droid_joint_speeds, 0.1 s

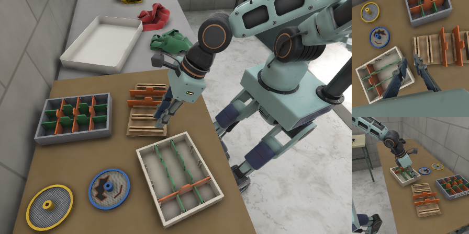R joints -74 34 -85 128 59 33 148, 501 -5 114, 43 -11 -90, -27 -96 -1, 24. Torso joints 305. Camera 627 326 569, -29 -54 -79, -90 44 3

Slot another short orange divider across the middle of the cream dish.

[0.58, -0.12, 0.09, -0.01, 0.02, -0.03, -0.30, 0.83, 0.000]
